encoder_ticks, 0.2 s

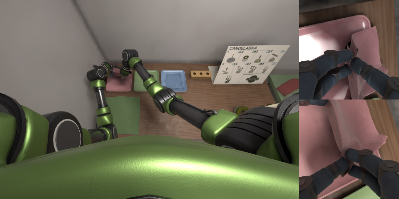R joints -35 35 62 31 -96 44, 592 204 88, 38 30 -87, 91 -29 30, 0, tips 0 -7 144, 12 3 147, -12 4 144. L joints 13 0 108 25 -54 142, 593 302 96, 36 6 -93, 90 -30 32, 0, tips 0 9 145, 12 -4 145, -12 -2 147. Torso joints 601. Base. Head 0 69. Camera 90 2 820, 36 0 -93, 0 -100 0
1655,2451,2752,2399,953,2551,0,0,-7,144,12,3,147,-12,4,144,2200,2053,3280,2330,1437,3659,0,0,9,145,12,-4,145,-12,-2,147,601,0,0,2048,2047,2830

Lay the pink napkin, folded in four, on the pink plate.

1646,2419,2778,2409,950,2565,0,0,22,125,12,-23,131,-12,-16,133,2207,2022,3289,2329,1441,3654,0,0,-22,124,12,19,132,-12,24,131,601,0,0,2048,2047,2830
